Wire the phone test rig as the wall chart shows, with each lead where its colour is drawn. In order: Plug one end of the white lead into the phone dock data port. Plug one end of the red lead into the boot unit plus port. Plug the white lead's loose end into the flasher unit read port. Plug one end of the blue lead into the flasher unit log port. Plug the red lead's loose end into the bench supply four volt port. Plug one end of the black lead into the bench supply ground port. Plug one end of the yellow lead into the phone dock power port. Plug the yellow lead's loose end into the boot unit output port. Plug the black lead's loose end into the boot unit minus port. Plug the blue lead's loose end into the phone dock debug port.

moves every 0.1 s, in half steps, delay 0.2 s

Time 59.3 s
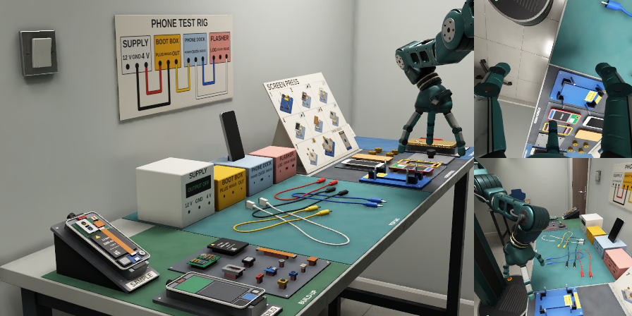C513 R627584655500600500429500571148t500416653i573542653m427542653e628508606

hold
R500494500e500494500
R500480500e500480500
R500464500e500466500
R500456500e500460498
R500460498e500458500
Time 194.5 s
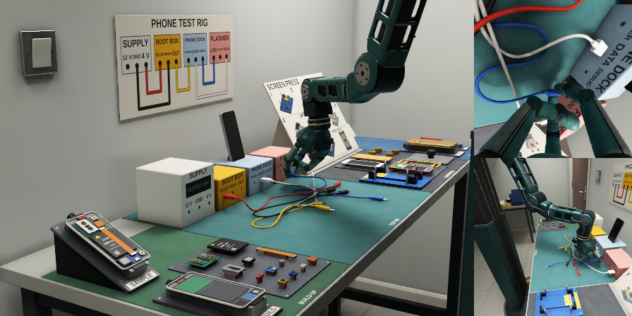C513 R539605670457585530430448549020t500529606i510506653m488507655e579531603

R495496510495504492500
hold
R498500500
hold
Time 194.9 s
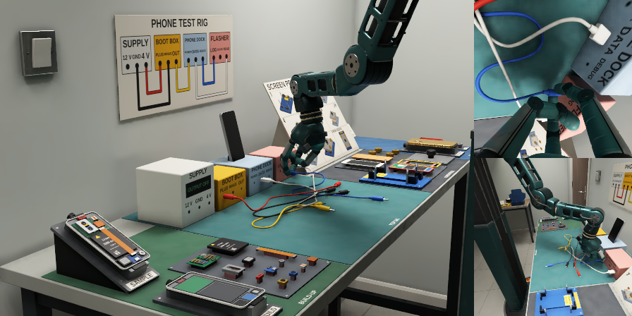C513 R538604673466590527429456556020t500529606i510506653m488507655e575527610

hold
hold
R496498502
R492498505
R490500507
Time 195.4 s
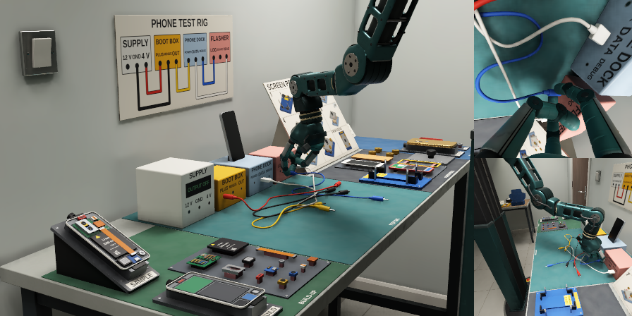C513 R538604673466590527429457556020t500529606i510506653m488507655e574526611

R492502505
R492500507
R490500507
hold
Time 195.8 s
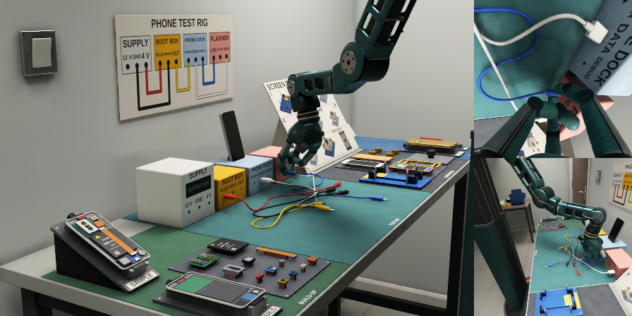C513 R536604674466590527429457556020t500529606i509505653m487507655e573525612

hold
hold
R496500500507504508500
R498500500511508515500
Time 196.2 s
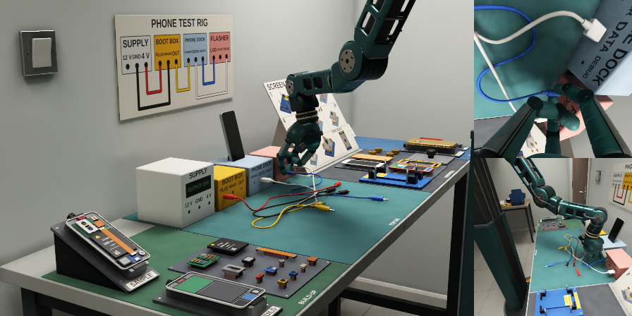C513 R536604675466590527429457556020t500529606i509505653m487507655e572524613

R500502498513510519500
R498500498515510517500
R492500501
R488500507
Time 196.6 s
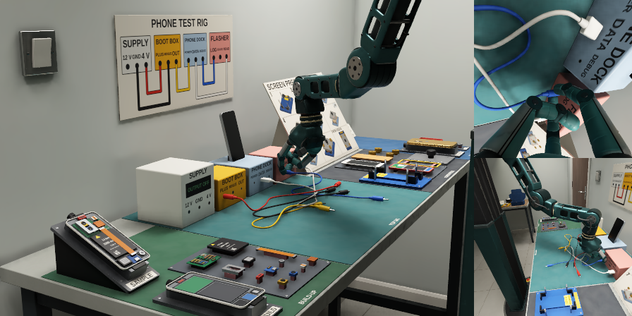C513 R535604674459584536438445556020t500529606i509505653m487508655e576528608

R485498509500500502500
R483498511
hold
hold
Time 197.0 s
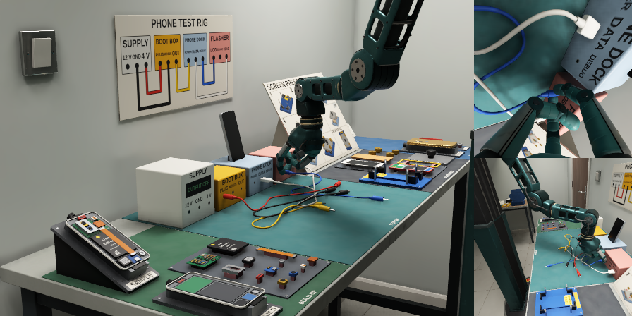C513 R534604675458582539440443556019t500529606i508505653m487508655e577529606

R496498504
R500498502
hold
hold
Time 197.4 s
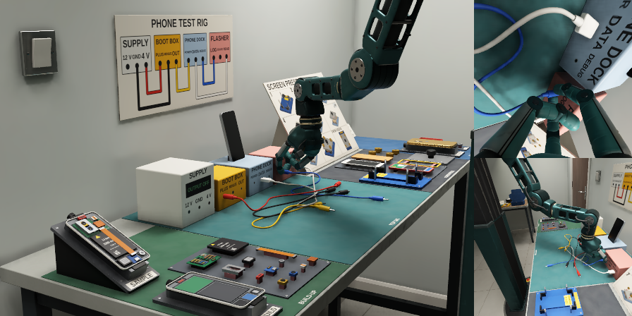C513 R534604675458582539440442556019t500529606i509505653m487508655e577529606

hold
Rt500500501i503502499m497501500
Rt500500499i510506499m489506500
Ri510506499m488507500
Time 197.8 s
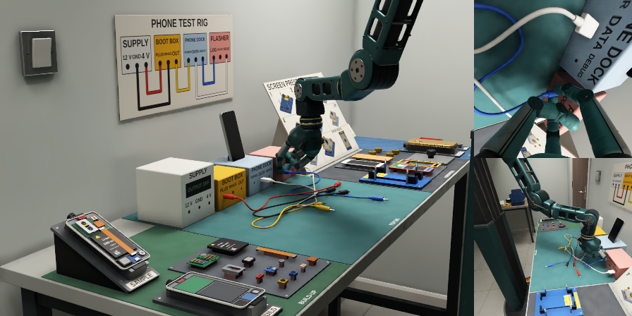C513 R534604675458582539440442556020t500529606i509505653m487508655e577529606

Rt500500499i510506498
Rt500500501i513507500m500500501
Ri517510503m507496501
Ri521512506m509495500
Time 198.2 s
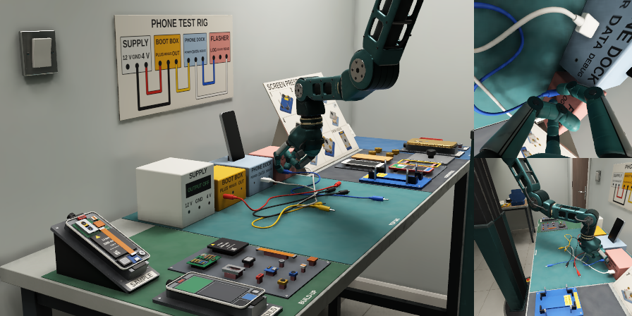C513 R534604675457582539440442555032t500529605i514508648m476514655e577529606

R494500500i517510506m505497499
Ri512507506m501500500
Ri507504505
Ri504502505
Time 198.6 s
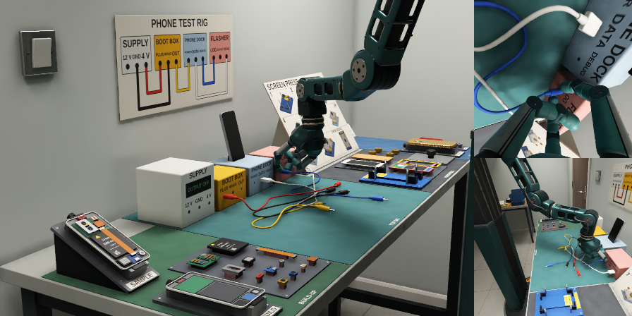C513 R535604675457582539440442556031t500529606i520511650m484509655e577529605

Ri503502505
R494500502
R504486498502500502500i508505505
R517470491506502506500i513508505
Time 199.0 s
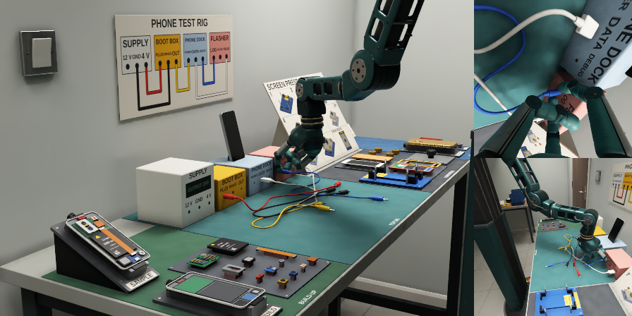C513 R534603675457581539440442555028t500529606i516509652m483510656e577529605

R533458481509510507500i515509504
R544456475509522507500i512507500
R548468474506540506500i498499497m498501498
R546486478504554504500i492495496
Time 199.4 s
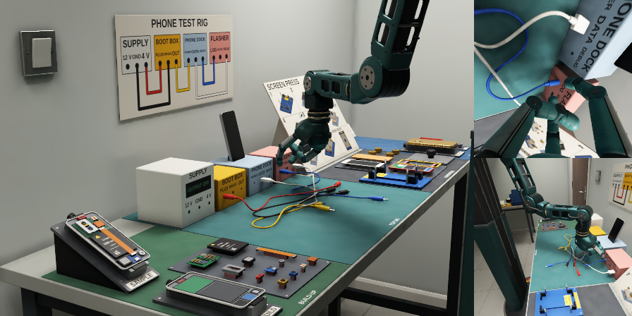C513 R539597673456578545445437555038t500529606i529517657m483510656e582532598

R545498485504560504500i491495497m497501497
R543502487504562502500
R543504487504562502500i497498499
R543508487506562502500
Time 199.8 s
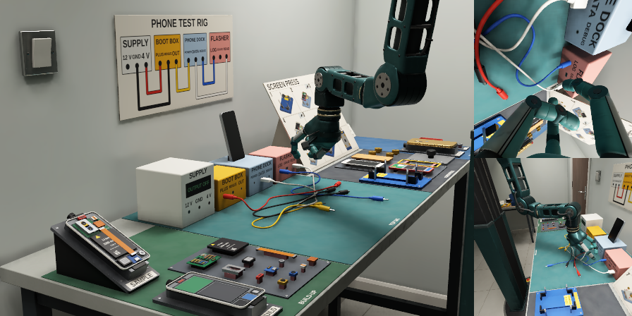C513 R550593669475575562472433569035t500529606i523513653m481511653e587535587

R543512487506562500500
R543514489504560500500
R539518491504558500500
R536520493504554500500
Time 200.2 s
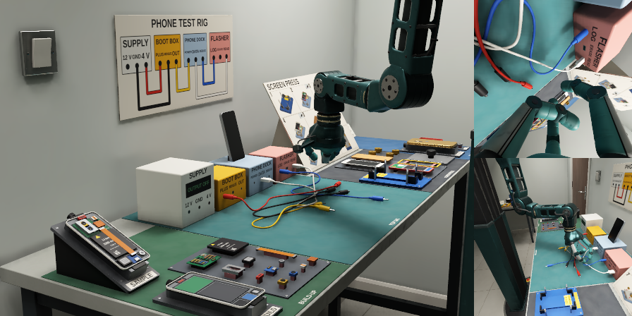C513 R560595666505572569505431572034t500529606i521512652m480512653e589536582

R528516496502542500500
R522510496502530498500
R512504499502516498500
hold
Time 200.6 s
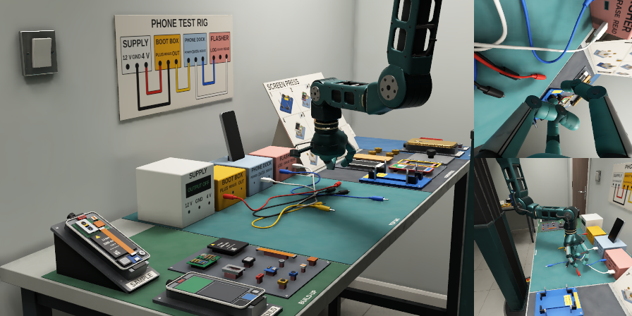C513 R567599665529570565529429564034t500529606i521512652m480512653e589536582

R500500500
hold
Rt500496511
Rt500482531
Rt500477533
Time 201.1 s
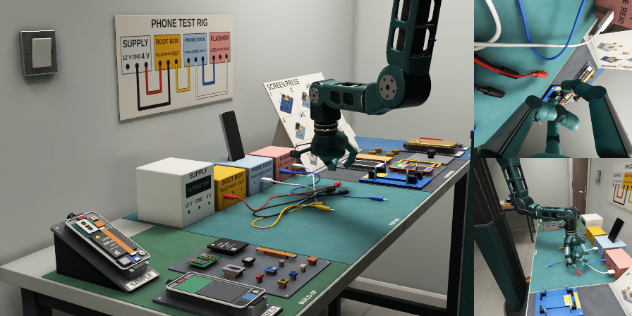C513 R568599665533570564531428562034t500529607i521512652m480512653e588536583

Rt500479525
hold
hold
hold
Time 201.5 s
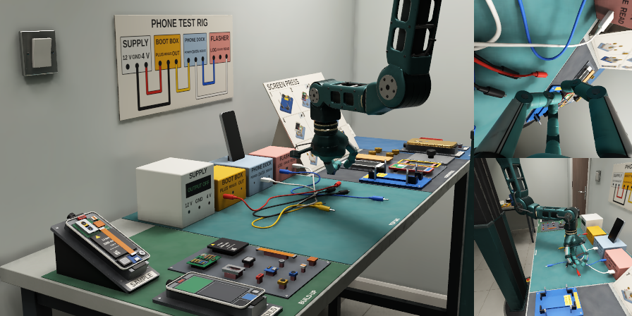C513 R568599665533570564531428562018t500505643i521512652m480512653e588536583

Rt500503496
Rt500503496
Rt500503496
Rt500502496
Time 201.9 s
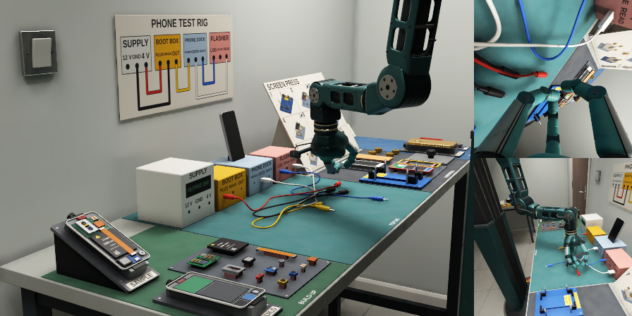C513 R568599665533570564531428562017t500504643i521512652m480512653e588536583

hold
hold
R500510502492500505500
R500522504485500509500
R500532506481502510500
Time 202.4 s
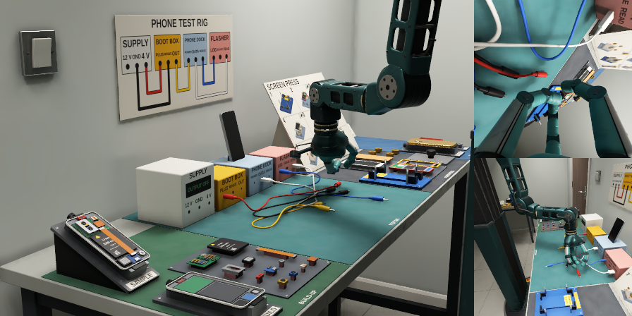C513 R568599665532570564531429563019t500507639i521512652m480512653e588536583

R498538506481502510500
R498534504486500507500
R500528502492500505500
R502524500t500500501
